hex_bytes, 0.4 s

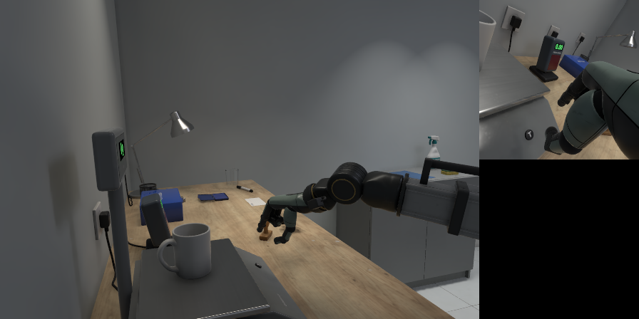R 66 304 734, -34 93 16, -64 -35 69, 22, tips 18 26 119, 15 83 129, 6 43 75, -10 40 66. Camera 449, -1 16 99, 100 3 0

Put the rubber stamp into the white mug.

8008008008008008004397E57487D77FE8367EA800800800800800800
